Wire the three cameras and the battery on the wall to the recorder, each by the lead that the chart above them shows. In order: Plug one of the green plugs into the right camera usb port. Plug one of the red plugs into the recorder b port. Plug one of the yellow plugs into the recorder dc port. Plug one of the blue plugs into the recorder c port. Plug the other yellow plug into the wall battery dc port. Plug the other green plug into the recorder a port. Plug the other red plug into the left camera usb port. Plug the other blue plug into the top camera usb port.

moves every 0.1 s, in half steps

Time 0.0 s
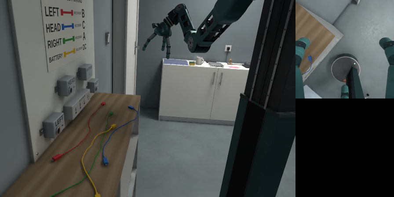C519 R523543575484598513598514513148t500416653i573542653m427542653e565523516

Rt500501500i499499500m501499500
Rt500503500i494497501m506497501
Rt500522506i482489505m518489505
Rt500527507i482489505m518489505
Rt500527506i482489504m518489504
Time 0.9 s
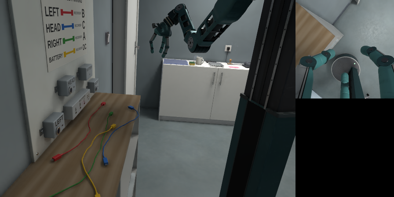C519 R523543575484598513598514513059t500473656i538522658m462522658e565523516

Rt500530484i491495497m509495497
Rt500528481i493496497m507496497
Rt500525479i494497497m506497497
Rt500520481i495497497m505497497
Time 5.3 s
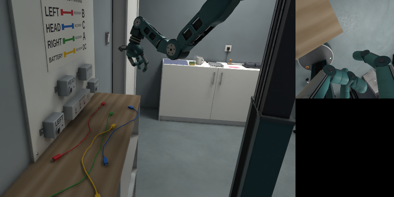C519 R494568555525592529579463549040t500530607i524514653m476514653e538530504

R416524375511456478500
R428522377512456481500
R437520380512458483500
R447518383514460483500
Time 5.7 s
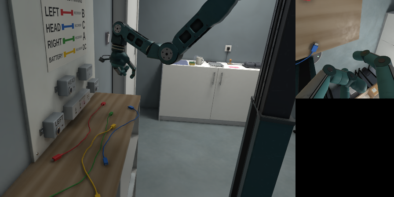C519 R480572533527586543558450564040t500530607i524514653m476514653e530532488

R458514388513462485500
R466510395512466487500
R473508406512468489500
R480508416511472491500
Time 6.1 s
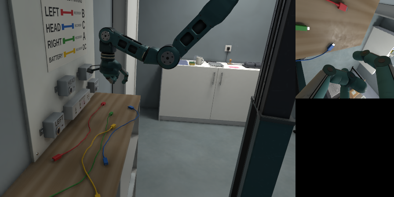C519 R471574509522577559532437571040t500530607i524514653m476514653e527534475

R487506427511476493500
R490504438509480492500
R493504450508482494500
R495502463505486497500
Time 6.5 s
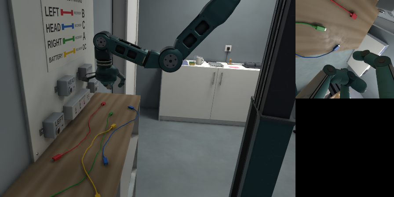C519 R469575496516572568517430570040t500530607i524514653m476514653e527535466

R497502476503492499500
R500500487
hold
R500500500500500500500
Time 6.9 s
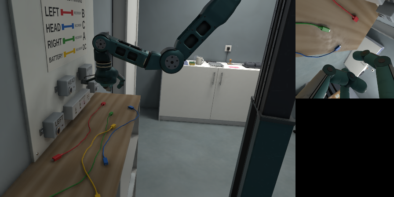C519 R469575492514571569514429569040t500530607i524514653m476514653e528535464

hold
hold
R500502500
R500514500e500514500
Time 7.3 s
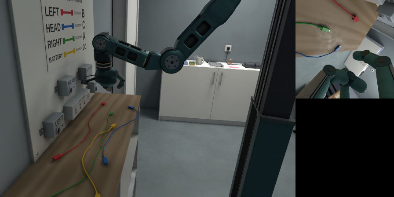C519 R468576492514571569514429569040t500530607i524514653m476514653e528535464

R500530500e500532500
R500546500e500546500
R499554502e502548501
R499554502e502546501
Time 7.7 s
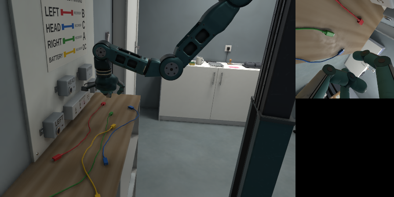C519 R468584492514571569514429569040t500530607i524514653m476514653e528543464

R500548500e502544501
R500544500e500544500
R500542500e500544500
R500542500e500544500
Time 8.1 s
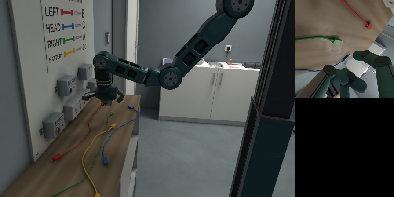C519 R468594492514571569514429569040t500530607i524514653m476514653e528552464

R500536500e500544500
R500522500e498534499
hold
R500500500
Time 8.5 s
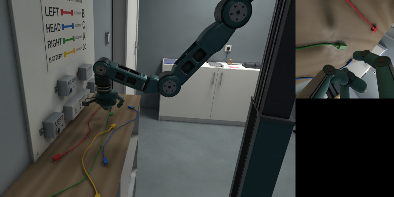C519 R468599492514571569514429569040t500530607i524514653m476514653e527559464

hold
hold
hold
R493516502503500499500
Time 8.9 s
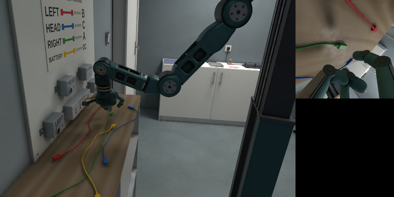C519 R468599492514571569514429569040t500530607i524514653m476514653e528559464

R488530505504500499500
R485538508504500499500
R485536508504500499500
R490534505
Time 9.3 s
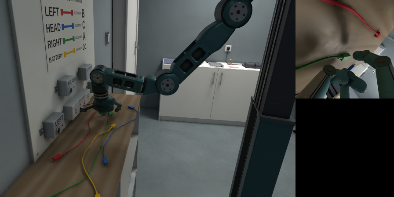C519 R466606494515568571513427567040t500530607i524514653m476514653e525557464

R496530501
R500524500
R500518500
R500512500
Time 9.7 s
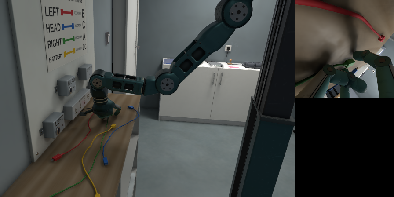C519 R465610494514568572514426566040t500530607i524514652m476514652e525557464

hold
Ri499499500m501499500
Rm502499500
Ri498499500m503498500
R501502498498500499500
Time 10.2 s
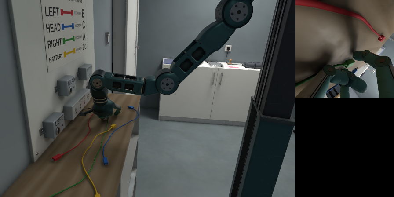C519 R465610494514567572514426566040t500530607i524514652m476514653e525556464

R501496498m504498500
R501494498i499500500m500500499
Ri501500500
Rm498501500
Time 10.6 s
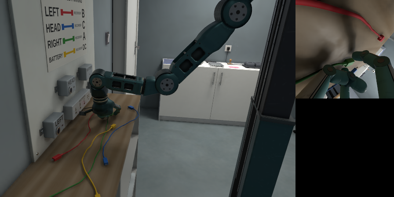C519 R465610494515568572514427567038t500530607i523513652m477513652e525557464

hold
hold
R499500502
hold
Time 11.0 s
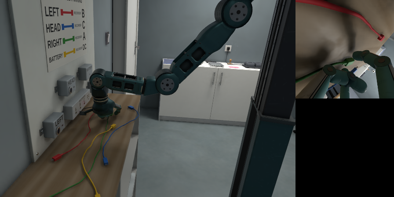C519 R465609494515568572514427567040t500530607i524514653m476514652e525557464

R499500502
R499500502
hold
hold
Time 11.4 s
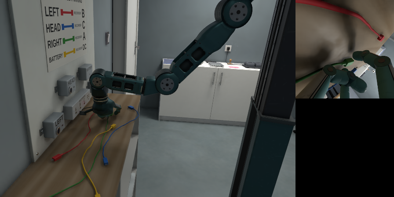C519 R465609494515568572514427567040t500530607i524514653m476514652e525557464

hold
R499500497i492496502m507496502
Ri485491494m515491494
Ri484491493m516491493
Ri484491492m516491492
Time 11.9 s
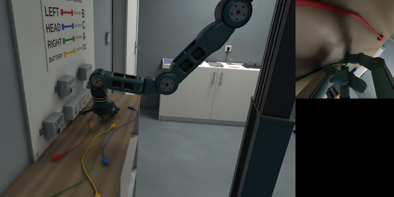C519 R465609494515568572514427567023t500530607i513508650m487508649e525557464

Ri485491490m514492491
Rm515491490
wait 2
Rt500499498m514492491
Rt500499497
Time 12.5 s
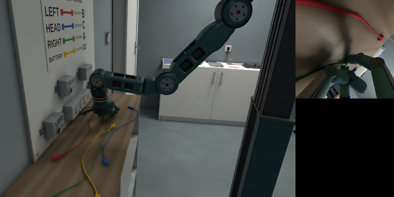C519 R465609494515568572514427567022t500529605i513507649m488507649e525557464

hold
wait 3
R502500501
hold
hold
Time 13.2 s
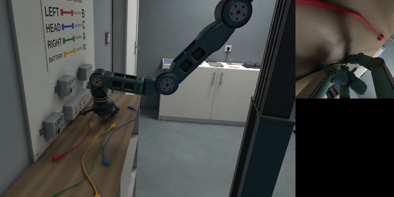C519 R465609494515568572514427567021t500529604i513507649m488507649e525557464

hold
hold
hold
R504478499499498502500
R508456502499494504500
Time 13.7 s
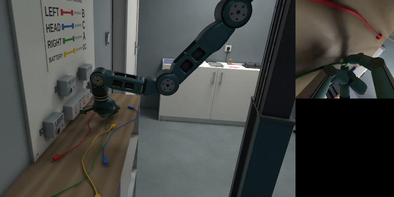C519 R465607494513568572514427567021t500529604i513507649m488507649e526557464

R506446508501480504500
R503450516501468503500
R498458525501464503500
R494464532503464503500
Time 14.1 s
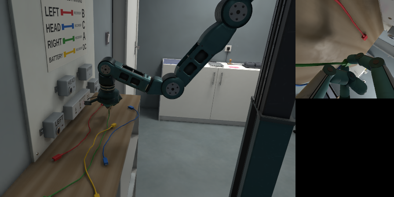C519 R465597497496568573501427569021t500529604i513507649m488507649e531561465

R492472539504462501500
R492478544504462501500
R492484546502462501500
R491486548504462501500
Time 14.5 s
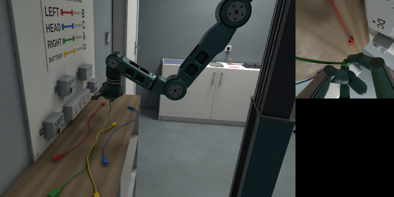C519 R463593506475567570483426565021t500529604i513507649m488507649e535564469

R491488549504462501500
R490490551504462499500
R488490551503462499500
R489490549503462499500
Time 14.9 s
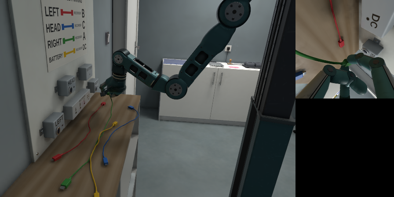C519 R461591515459566564468425558021t500529604i513507649m488507649e538564474

R491490549503462499500
R493492550503462499500
R491490549503462499500
R490490551503460499500
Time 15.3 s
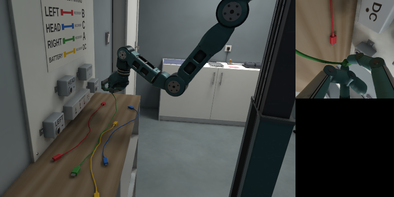C519 R458588526443565550452424544021t500529604i513507649m488507649e538564481

R490490551503462499500
R491490549501462496500
R491490549501462496500
R491490549501462496500
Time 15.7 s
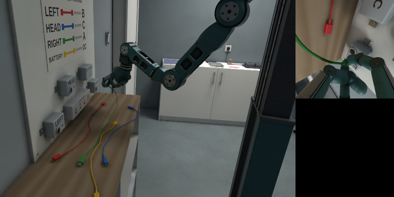C519 R455587536433566533440425528021t500529604i513507649m488507649e536560489

R491490549501462498500
R490488551501462498500
R490490551499462497500
R491490549499462497500
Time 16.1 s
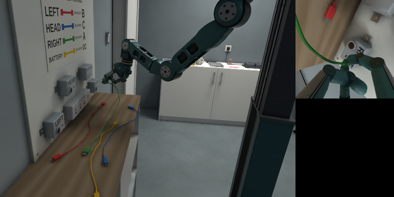C519 R453585546427567513434426511021t500529604i513507649m488507649e533553500

R492490546499472497500
R494490538499482497500
R497494522
R499496508
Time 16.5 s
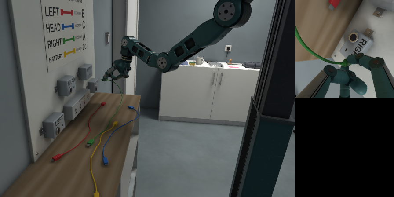C519 R452583552427568504432427504021t500529604i513507649m488507649e530545508

R500500500
hold
hold
R498508499
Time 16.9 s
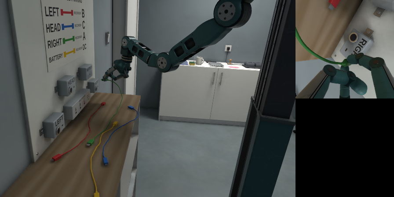C519 R452583553427568505432427504021t500529604i513507649m488507649e530545508

R498518499500498500500
R499528497
R499534497501498503500
R494536498501498503500
